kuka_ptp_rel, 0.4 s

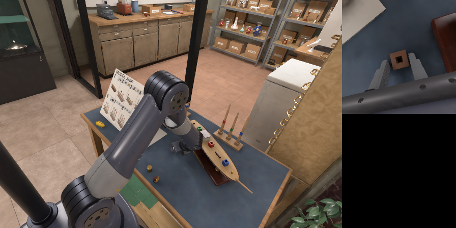R joints 5 50 95 56 40 62, 533 77 776, 20 51 -83, 93 -37 -1, 40. Torso joints 438. Base. Camera 18 -305 1506, 59 52 -62, 70 -71 8

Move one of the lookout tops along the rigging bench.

PTP_REL {A1 0.07, A2 -0.80, A3 0.17, A4 -0.63, A5 0.38, A6 0.75}
GRIP(47.8)
